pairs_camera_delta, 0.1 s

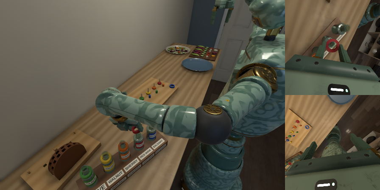R 500 -477 914, 2 79 61, 93 -23 27, 110. L -29 142 600, 36 59 73, 91 -3 -42, 40. Base. Camera 653, -2 -79 -61

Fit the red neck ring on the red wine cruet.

R: position x=+0 y=+0 z=+0 | L: position x=+1 y=+6 z=+3 rotation rx=+0.3 ry=+0.4 rz=-0.5 grip=-40 | base forward=+0 left=+0 turn_left=+0.0
